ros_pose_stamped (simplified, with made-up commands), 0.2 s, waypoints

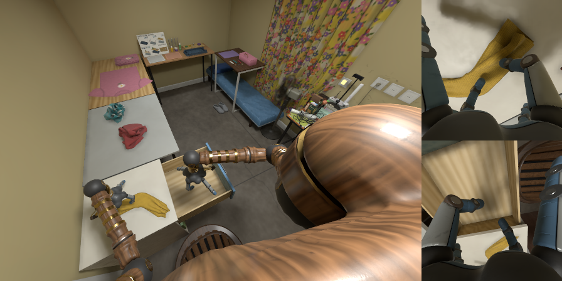R 449 -120 889, 0 0 -100, -48 88 0, 54, tips 0 -37 179, 140 0 163, 0 37 179, -146 0 157. L 562 331 814, 0 0 -100, 15 99 0, 54, tips 0 37 179, 146 0 158, 0 -37 179, -146 0 157. Base. Camera 102 -36 1754, 54 -29 -79, -48 -88 0
right_pose: {position: {x: 0.4494, y: -0.1200, z: 0.8888}, orientation: {x: 0.245, y: -0.969, z: -0.001, w: 0.002}}
right_gripper: {position: 0.0543}
right_thumb: {thumb_x: 0.0000, thumb_y: -0.0370, thumb_z: 0.1789}
right_index: {index_x: 0.1399, index_y: 0.0000, index_z: 0.1629}
right_middle: {middle_x: 0.0000, middle_y: 0.0369, middle_z: 0.1792}
right_ring: {ring_x: -0.1457, ring_y: -0.0003, ring_z: 0.1571}
left_pose: {position: {x: 0.5615, y: 0.3311, z: 0.8136}, orientation: {x: -0.077, y: -0.997, z: 0.001, w: 0.002}}
left_gripper: {position: 0.0544}
left_thumb: {thumb_x: 0.0000, thumb_y: 0.0369, thumb_z: 0.1789}
left_index: {index_x: 0.1456, index_y: 0.0000, index_z: 0.1579}
left_middle: {middle_x: 0.0000, middle_y: -0.0371, middle_z: 0.1789}
left_ring: {ring_x: -0.1464, ring_y: 0.0000, ring_z: 0.1572}
base: {forward: 0.0000, left: 0.0000, turn_left: 0.000}

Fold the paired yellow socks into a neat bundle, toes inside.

right_pose: {position: {x: 0.4495, y: -0.1201, z: 0.8887}, orientation: {x: 0.245, y: -0.969, z: -0.001, w: 0.002}}
right_gripper: {position: 0.0540}
right_thumb: {thumb_x: 0.0000, thumb_y: -0.0372, thumb_z: 0.1787}
right_index: {index_x: 0.1455, index_y: 0.0000, index_z: 0.1572}
right_middle: {middle_x: 0.0001, middle_y: 0.0373, middle_z: 0.1787}
right_ring: {ring_x: -0.1454, ring_y: -0.0003, ring_z: 0.1578}
left_pose: {position: {x: 0.5611, y: 0.3305, z: 0.8040}, orientation: {x: -0.077, y: -0.997, z: 0.001, w: 0.001}}
left_thumb: {thumb_x: 0.0000, thumb_y: 0.0369, thumb_z: 0.1790}
left_index: {index_x: 0.1452, index_y: 0.0000, index_z: 0.1581}
left_middle: {middle_x: 0.0000, middle_y: -0.0373, middle_z: 0.1789}
left_ring: {ring_x: -0.1460, ring_y: 0.0000, ring_z: 0.1579}
base: {forward: -0.0001, left: -0.0002, turn_left: 0.000}
